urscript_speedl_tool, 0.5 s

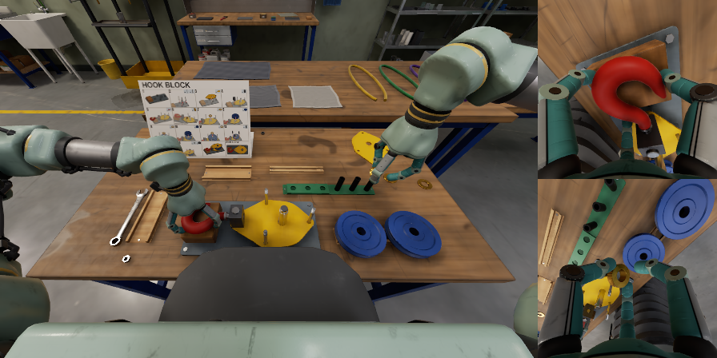R 285 336 298, 0 100 0, 11 0 -99, 34, tips 0 -27 147, 17 10 145, -24 14 147. L -203 477 249, 1 100 -1, -17 1 99, 93, tips 0 56 146, 46 -27 146, -47 -27 146. Base. Head 0 50. Camera 1367, 0 77 64, 100 0 0

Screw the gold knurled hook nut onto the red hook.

speedl(in_tool([-0.234, -0.004, 0.039, 0.00, 0.01, -0.28]), a=5) # right
rq_move(223) # right
set_thumb([0.000, 0.005, -0.003]) # right
set_index([-0.006, -0.003, -0.003]) # right
set_middle([0.008, -0.004, -0.004]) # right
speedl(in_tool([0.000, -0.001, 0.000, 0.00, 0.00, 0.00]), a=5) # left
rq_move(115) # left
set_thumb([0.000, 0.000, 0.000]) # left
set_index([0.000, 0.000, 0.000]) # left
set_middle([0.000, 0.000, 0.000]) # left
set_base([0.000, 0.000, 0.000])
set_head([0.00, 0.00])
